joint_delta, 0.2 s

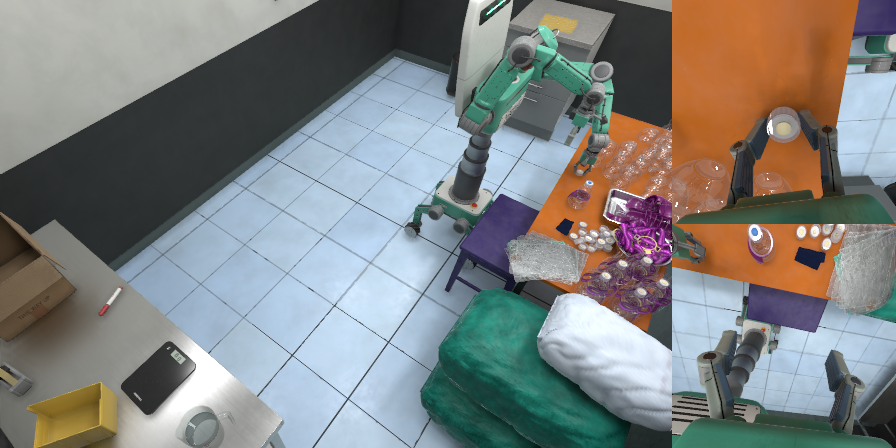R joints 170 -10 13 102 8 -66 11, 431 -154 433, 0 0 -100, 0 -100 0, 100. L joints 103 19 41 90 -74 -47 -20, 525 190 26, 0 0 -100, -98 -19 0, 37. Torso joints 284. Base. Camera 557 -1929 1602, -42 49 -77, 78 63 -2

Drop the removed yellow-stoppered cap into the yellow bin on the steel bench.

R501500500500500500500500 L548523523531520457493463 B500500500
